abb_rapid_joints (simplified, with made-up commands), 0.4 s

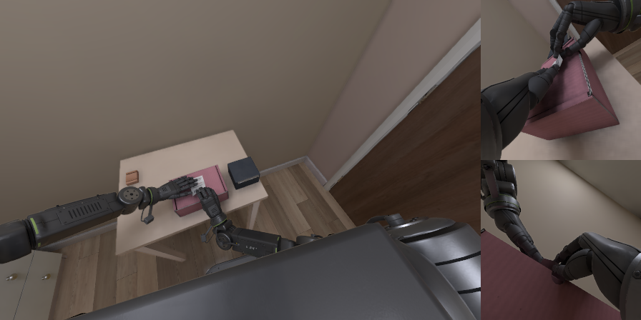R joints 5 7 -63 71 -128 -62 139, 427 68 880, 92 33 -22, 22 3 97, 0, tips 13 35 104, 19 44 105, 4 43 106, -11 38 101, -24 40 92. L joints 63 53 -109 95 138 -10 -81, 450 152 828, 10 -20 -97, -40 89 -22, 26, tips 46 -87 62, 22 -122 80, 4 -130 84, -15 -122 80, -34 -105 70. Torso joints 811. Base. Head -15 54. Camera 123 -18 1471, 57 -15 -81, -26 -97 0
T_ROB_R: MoveAbsJ [5.4,7.2,-62.7,70.7,-128.2,-62.0,139.5], v10, fine, tool0;
T_ROB_R: g_MoveTo 0.0;
T_ROB_R: Set_thumb [13.4,34.9,103.8];
T_ROB_R: Set_index [18.6,43.6,105.4];
T_ROB_R: Set_middle [3.6,43.5,105.6];
T_ROB_R: Set_ring [-10.6,38.2,101.2];
T_ROB_R: Set_little [-23.6,39.6,92.0];
T_ROB_L: MoveAbsJ [62.7,53.1,-109.0,94.6,137.9,-9.9,-80.6], v10, fine, tool0;
T_ROB_L: g_MoveTo 26.0;
T_ROB_L: Set_thumb [46.2,-87.3,62.4];
T_ROB_L: Set_index [22.4,-121.7,79.8];
T_ROB_L: Set_middle [3.7,-130.0,83.9];
T_ROB_L: Set_ring [-15.1,-122.0,80.3];
T_ROB_L: Set_little [-33.9,-104.7,70.0];
Set_torso [810.7];
Set_base [0.0,0.0,0.0];
Set_head [-15.0,54.0];

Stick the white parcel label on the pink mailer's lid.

T_ROB_R: MoveAbsJ [5.2,7.6,-62.5,72.0,-127.9,-61.3,138.7], v20, fine, tool0;
T_ROB_R: g_MoveTo 0.1;
T_ROB_R: Set_thumb [13.9,34.3,103.9];
T_ROB_R: Set_index [18.6,43.7,105.5];
T_ROB_R: Set_ring [-10.5,38.0,101.1];
T_ROB_R: Set_little [-23.6,39.5,92.0];
T_ROB_L: MoveAbsJ [64.2,52.4,-111.2,94.3,137.5,-9.5,-79.3], v30, fine, tool0;
T_ROB_L: g_MoveTo 10.7;
T_ROB_L: Set_thumb [46.3,-87.2,62.9];
T_ROB_L: Set_index [23.5,-117.6,83.9];
T_ROB_L: Set_middle [3.8,-125.1,89.8];
T_ROB_L: Set_ring [-15.6,-122.5,79.4];
T_ROB_L: Set_little [-34.3,-104.5,70.4];
Set_base [-0.1,0.0,0.0];
